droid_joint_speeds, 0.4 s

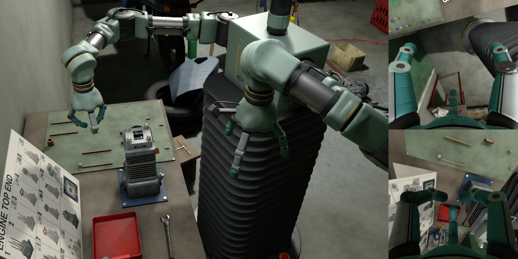R joints 95 29 -93 79 -121 110 47, 578 -175 210, -1 0 -100, -84 55 1, 25, tips 0 -20 132, 18 10 132, -18 10 133. L joints 126 63 -91 122 -109 136 -76, 339 302 386, 0 0 -100, 0 -100 0, 142, tips 0 82 147, 71 -41 147, -71 -41 147. Torso joints 376. Base. Camera 790 778 971, -41 -66 -63, -86 51 3

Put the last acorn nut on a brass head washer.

[-0.42, -0.05, 0.00, -0.61, -0.03, -0.42, -0.14, 0.82, 0.000, 0.000, 0.000, 0.000, 0.000, 0.000, 0.000, 0.000, 0.000, 0.00, 0.00, 0.00, 0.00, 0.00, 0.00, 0.00, 0.00, 0.000, 0.000, 0.000, 0.000, 0.000, 0.000, 0.000, 0.000, 0.000, 0.000, 0.000, 0.000, 0.000]
